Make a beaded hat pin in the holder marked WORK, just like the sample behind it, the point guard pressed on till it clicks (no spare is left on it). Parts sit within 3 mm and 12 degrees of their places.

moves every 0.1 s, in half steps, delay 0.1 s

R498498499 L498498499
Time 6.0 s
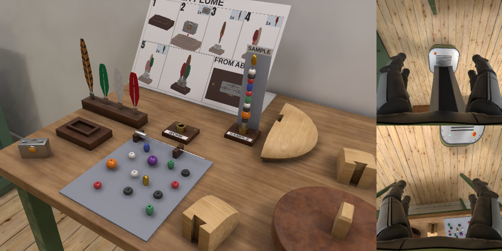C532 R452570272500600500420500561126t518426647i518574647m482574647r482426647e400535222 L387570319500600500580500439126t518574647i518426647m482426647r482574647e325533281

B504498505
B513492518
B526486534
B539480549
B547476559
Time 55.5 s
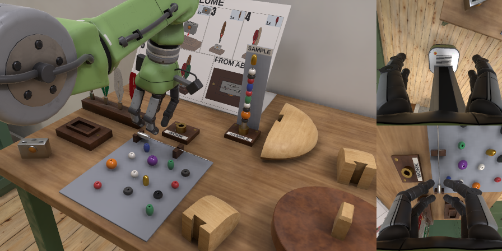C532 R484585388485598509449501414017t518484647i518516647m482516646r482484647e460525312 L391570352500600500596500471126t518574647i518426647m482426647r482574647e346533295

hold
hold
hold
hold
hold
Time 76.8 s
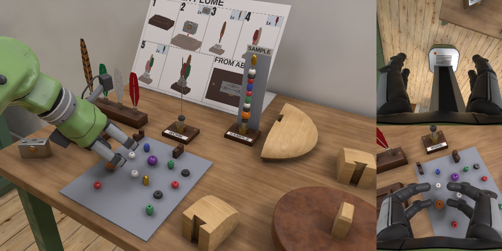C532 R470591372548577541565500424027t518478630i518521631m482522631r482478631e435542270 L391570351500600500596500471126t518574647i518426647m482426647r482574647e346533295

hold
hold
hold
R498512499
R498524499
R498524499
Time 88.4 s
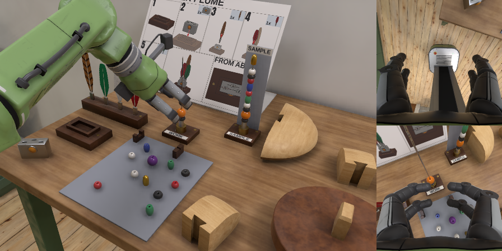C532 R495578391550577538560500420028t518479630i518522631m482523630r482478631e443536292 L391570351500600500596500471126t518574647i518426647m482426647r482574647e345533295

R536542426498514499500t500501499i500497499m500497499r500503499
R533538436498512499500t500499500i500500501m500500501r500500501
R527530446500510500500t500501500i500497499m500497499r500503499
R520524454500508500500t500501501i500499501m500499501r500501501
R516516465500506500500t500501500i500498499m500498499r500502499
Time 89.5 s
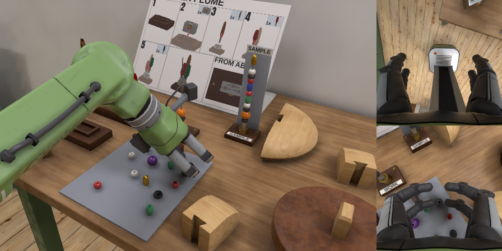C532 R506591367555578530548500412021t518481630i518518630m482518630r482482630e442542277 L391570352500600500596500471126t518574647i518426647m482426647r482574647e346533295

hold
R501510498
R501524498
R500526500
R498520499
R498514499
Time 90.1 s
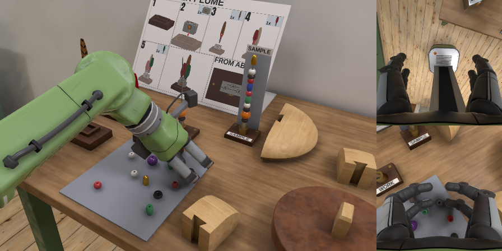C532 R507595367555578530548500412021t518481630i518518630m482519631r482482630e442543277 L391570351500600500596500471126t518574647i518426647m482426647r482574647e345533295

R499510497
hold
hold
Rt500503500i500497500m500497500r500503500
R498500499t500506500i500495500m500495500r500505500
hold
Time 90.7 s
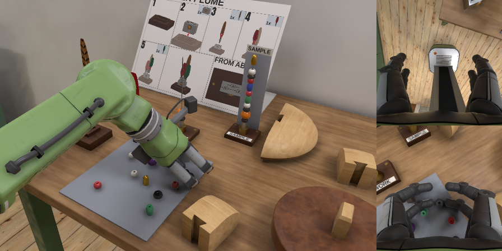C532 R507598367555578530548500412020t518482630i518518630m482518631r482482630e442543277 L391570351500600500596500471126t518574647i518426647m482426647r482574647e345533295

Ri500495500m500495500r500505500
Rt500502500i500495500m500501500r500499500
Rt500502500i500495500m500501500r500499500
Rt500503500i500495500m500501500
Rt500503500i500495500
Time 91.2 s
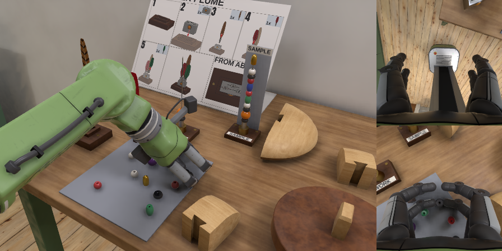C532 R507598367555578530548500412007t518488630i518511631m482515631r482485630e442543277 L391570351500600500596500471126t518574647i518426647m482426647r482574647e345533295

Rt500504500i500495500
Ri500496500
Rt500503500
Rt500504500
Rt500502500i500499499
Rt500500498i500496497m500497498r500503498
Rt500502497i500492495m500494497r500506497
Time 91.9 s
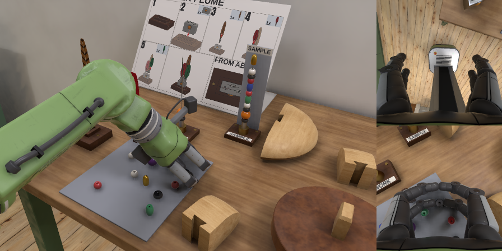C532 R507598367555578530548500412000t518493631i518506632m482515630r482485630e442543277 L391570351500600500596500471126t518574647i518426647m482426647r482574647e345533295

hold
Rm500494498
Rr500505498
hold
R499496497m500495498
R499480497
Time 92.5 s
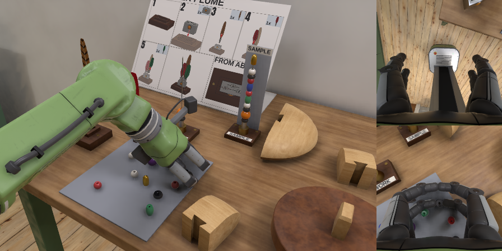C532 R507598367555578530548500412000t518492630i518504630m482514630r482486629e442543277 L391570351500600500596500471126t518574647i518426647m482426647r482574647e345533295

R500456500
R499432506502498501500
R496416514500496500500
R496406530500494500500
R495406548500490500500
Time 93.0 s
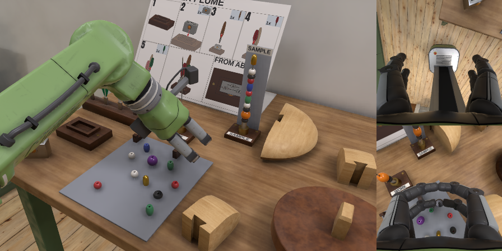C532 R506582369555578531550500413000t518492630i518504630m482514630r482486630e442541278 L391570351500600500596500471126t518574647i518426647m482426647r482574647e345533295

R495408557500488500500
R495410560500488500500
R494410561500488500500
R492412562500486500500
R492428565500488500500
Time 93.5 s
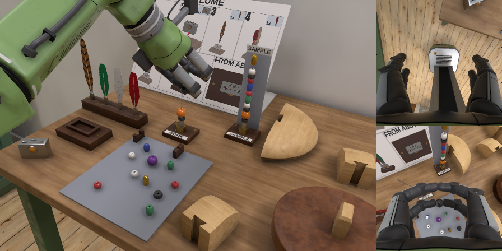C532 R505560384552578536558500418000t518492630i518504630m482514630r482486630e447531291 L391570352500600500596500471126t518574647i518426647m482426647r482574647e345533295

R491448567500490500500
R493470563500492500500
R494488554
R494498538502498501500
R496500523
